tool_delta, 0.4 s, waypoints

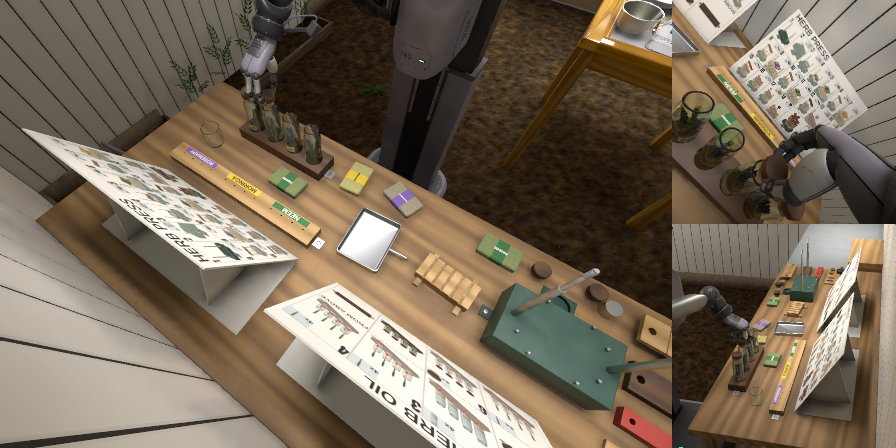R -154 492 602, 0 100 0, -58 0 -82, 28, tips 12 17 105, 20 58 105, 5 59 105, -9 36 47. Base. Camera 652, 0 87 49, 100 0 0

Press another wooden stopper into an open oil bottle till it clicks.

R500501513500500500485t502525493i498489497m500488496r500500500 B500499500
